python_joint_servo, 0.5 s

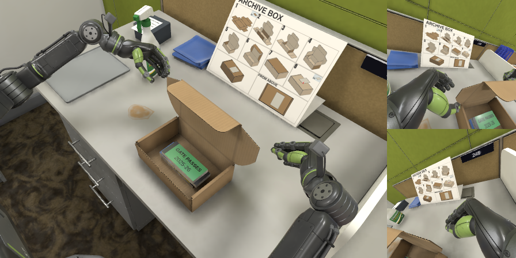R joints 74 39 -44 55 102 -64 27, 671 -229 170, -3 86 -50, 100 -2 -9, 0, tips 15 39 125, 21 51 126, 4 51 125, -12 51 122, -27 53 109. L joints 70 44 -44 77 95 -63 43, 618 178 187, -6 -82 -57, -100 1 8, 40, tips 15 -19 124, 21 -74 125, 4 -74 125, -12 -74 122, -28 -77 109. Torso joints 228. Base. Camera 199 -419 781, 45 47 -76, 73 -68 1
right.servo_j([1.286, 0.680, -0.763, 0.954, 1.773, -1.120, 0.478])
right.gripper.move(0.000)
right.move_thumb(0.015, 0.039, 0.125)
right.move_index(0.021, 0.051, 0.126)
right.move_middle(0.004, 0.051, 0.125)
right.move_ring(-0.012, 0.051, 0.122)
right.move_little(-0.027, 0.053, 0.109)
left.servo_j([1.229, 0.772, -0.770, 1.349, 1.652, -1.093, 0.746])
left.gripper.move(0.040)
left.move_thumb(0.015, -0.019, 0.124)
left.move_index(0.021, -0.074, 0.125)
left.move_middle(0.004, -0.074, 0.125)
left.move_ring(-0.012, -0.074, 0.122)
left.move_little(-0.028, -0.077, 0.109)
torso.move(0.228)
base.move(0.000, 0.000, 0.000)

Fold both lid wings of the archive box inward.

right.servo_j([1.271, 0.682, -0.770, 1.002, 1.759, -1.095, 0.516])
right.move_thumb(0.020, 0.074, 0.106)
right.move_index(0.019, 0.032, 0.116)
right.move_middle(0.005, 0.041, 0.120)
right.move_little(-0.027, 0.054, 0.109)
left.servo_j([1.250, 0.693, -0.833, 1.393, 1.558, -1.033, 0.872])
left.gripper.move(0.035)
left.move_thumb(0.015, -0.024, 0.123)
left.move_index(0.021, -0.073, 0.125)
left.move_middle(0.004, -0.073, 0.125)
left.move_little(-0.027, -0.076, 0.109)
torso.move(0.231)
